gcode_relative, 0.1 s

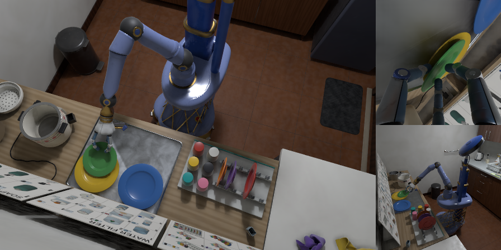R 627 -164 55, 73 10 -67, 67 10 74, 31, tips 0 -24 147, 21 12 147, -20 12 146. Base. Camera 759 342 1282, -32 -14 -94, -42 91 1

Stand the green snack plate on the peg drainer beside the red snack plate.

G91 G1 X0.5 Y-0.3 Z-0.3 A-0.1 B2.6 C-0.5 S22.2
